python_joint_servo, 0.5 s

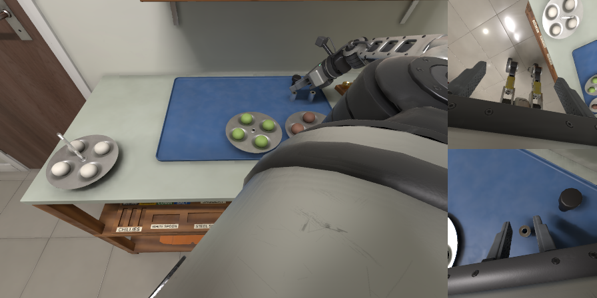R joints 97 113 -121 71 -44 40 -65, 268 -702 69, 64 -3 -76, -4 -100 0, 35. L joints 141 16 -122 68 -40 98 -138, 461 108 434, 0 0 -100, 0 -100 0, 110. Torso joints 394. Base. Head -51 52. Camera 87 -58 480, 39 -48 -79, -78 -63 0
right.servo_j([1.696, 1.966, -2.118, 1.233, -0.769, 0.703, -1.141])
right.gripper.move(0.035)
left.servo_j([2.465, 0.273, -2.131, 1.191, -0.705, 1.706, -2.415])
left.gripper.move(0.110)
torso.move(0.394)
base.move(0.000, 0.000, 0.000)
head.move(-0.890, 0.908)

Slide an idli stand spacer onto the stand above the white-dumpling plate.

right.servo_j([1.820, 1.928, -2.322, 1.164, -0.672, 0.653, -1.250])
head.move(-0.893, 0.906)
